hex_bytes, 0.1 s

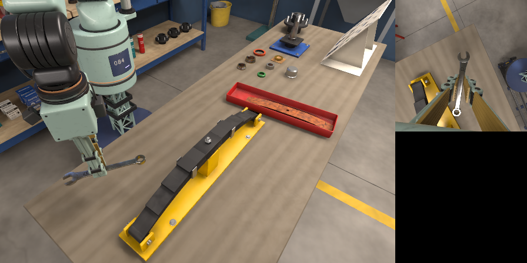R -251 525 395, 0 100 0, -32 0 95, 17. Camera 645, 1 71 71, 100 -2 0

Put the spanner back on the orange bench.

85C82D85C804807706FFA
